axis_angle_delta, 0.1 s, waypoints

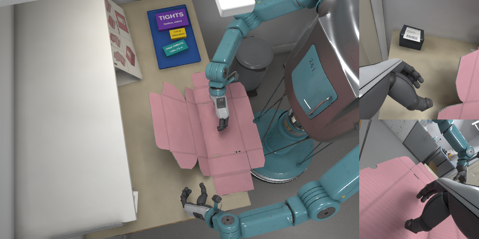R 417 -27 33, 5 5 -100, 4 100 5, 60, tips 15 9 124, 21 84 126, 4 84 125. L 590 236 77, -15 -78 -60, -94 -8 34, 40, tips 15 -13 125, 21 -70 126, 4 -65 126. Base. Camera 641 353 1135, -5 -35 -94, -98 21 -2

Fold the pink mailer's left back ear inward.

right position: 0.1 -0.6 -0.3; rotation: -0.05 1.00 -0.08 7.3; gripper: 5.9; thumb: 0.0 0.0 0.0; index: 0.0 0.0 0.0; middle: 0.0 0.0 0.0
left position: 0.5 -1.0 -1.3; rotation: 0.53 -0.57 -0.63 6.7; gripper: 3.3; thumb: 0.0 -0.4 0.0; index: 0.0 0.5 0.0; middle: 0.0 0.4 0.0
base: 0.0 0.0 0.0
